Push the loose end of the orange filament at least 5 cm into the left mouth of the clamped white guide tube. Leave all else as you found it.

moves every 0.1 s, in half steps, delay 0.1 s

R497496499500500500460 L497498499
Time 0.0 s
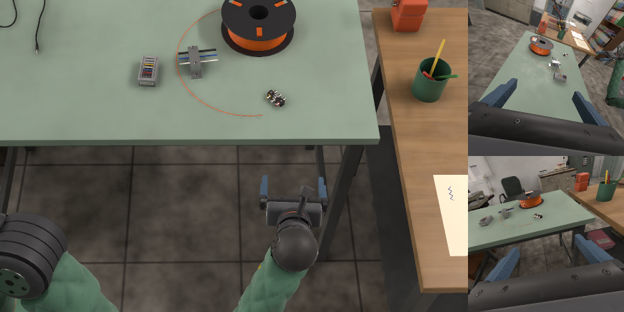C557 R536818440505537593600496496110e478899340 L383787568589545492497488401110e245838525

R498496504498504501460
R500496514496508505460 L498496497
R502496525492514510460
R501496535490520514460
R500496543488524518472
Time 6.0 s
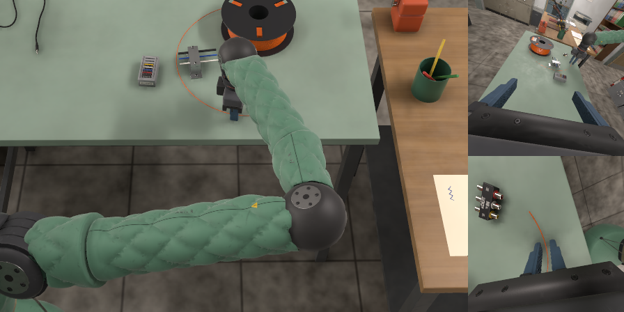C557 R504843501500600500483500401016e534754382 L383787568589545492497488401110e245838525

hold
hold
hold
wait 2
R498498497500500500497
hold
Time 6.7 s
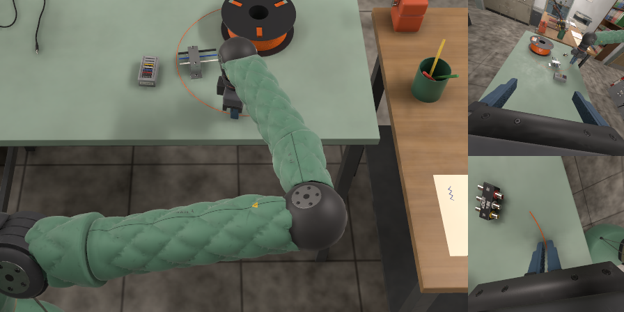C557 R504843501500600500483500401007e535754382 L383787568589545492497488401110e245838525

hold
hold
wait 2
R498476497
R498452497e498492504
R493430500
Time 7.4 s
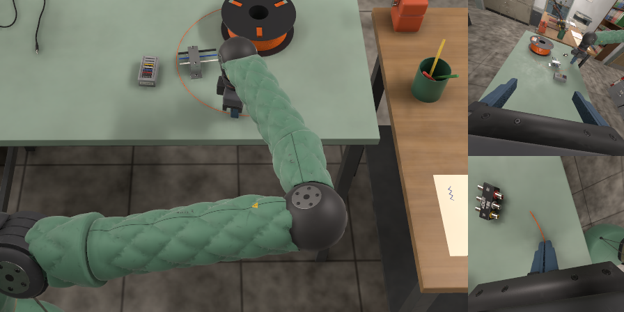C557 R504840501500600500483500401001e535754381 L383787568589545492497488401110e245838525

R489424502
R489434505
R486454504
R492474503
R497490499
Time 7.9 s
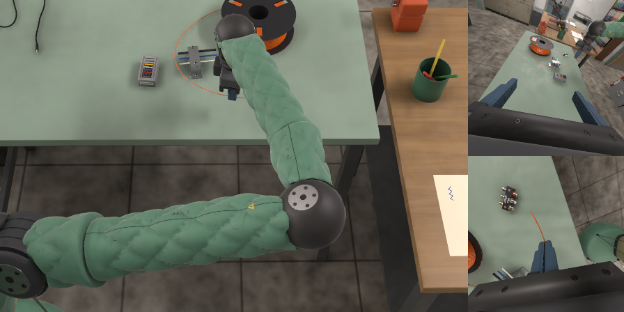C557 R502824502500600500483500401001e533748381 L383787568589545492497488401110e245838525

hold
hold
R482486505500498500500
R464474511501498502500
R444468520499498503500
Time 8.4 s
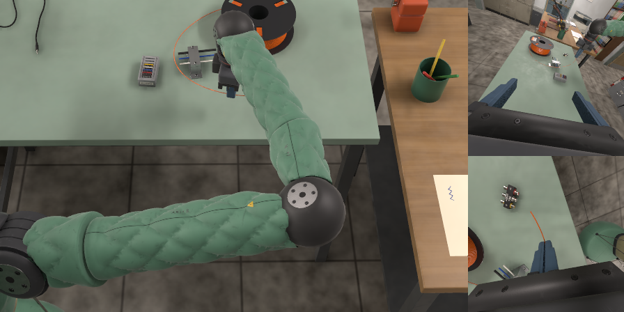C557 R500823504499600500484500401001e531745383 L383787568589545492497488401110e245838525

R428468528501496504500e477452560
R418476535501496504500e474452570
R413484538499496506500e471452576
R411492539500496507500
R412500541500496507500
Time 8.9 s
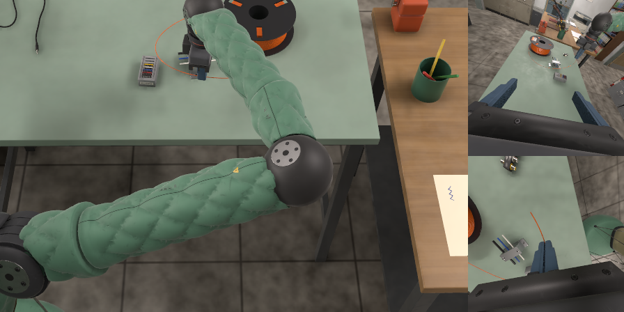C557 R479817513495600499487499401001e524732399 L383787568589545492497488401110e245838525

R415508541502496506500
R415516541502496506500e466480591
R419524544499496506500e468490593
R424530545499496506500e465496597
R438534540502496506500
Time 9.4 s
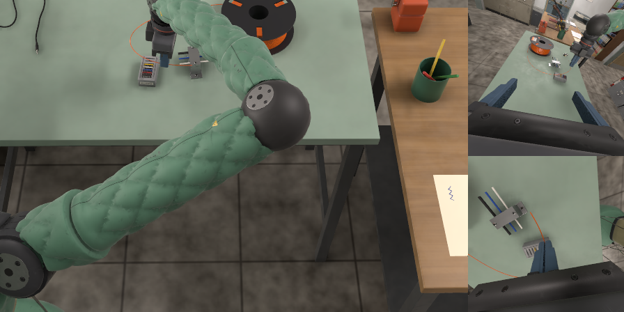C557 R456822525491600498491497400001e515725421 L383787568589545492497488401110e245838525

R455534534502496506500
R479530523
R497524514501498502500
R506514506
R506504501
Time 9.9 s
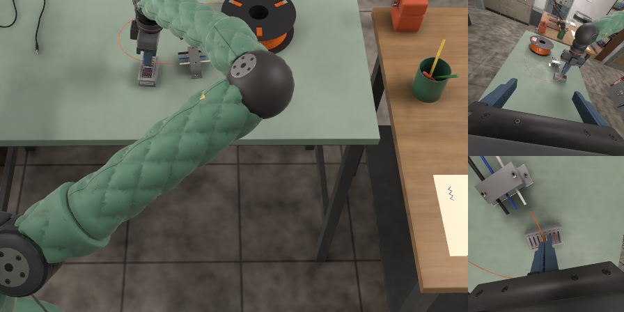C557 R449831532487599498494497400001e512727430 L383787568589545492497488401110e245837525

R502498499
R499498498
R499498498
hold
hold
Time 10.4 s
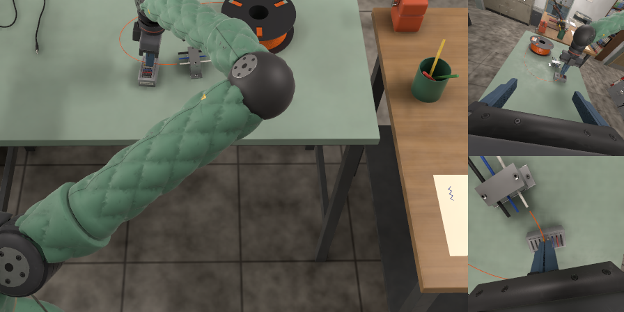C557 R450832533487599498494497400001e512727430 L383787568589545492497488401110e245837525

R500498500
R502498499
R502498499
R500498500
R499498498
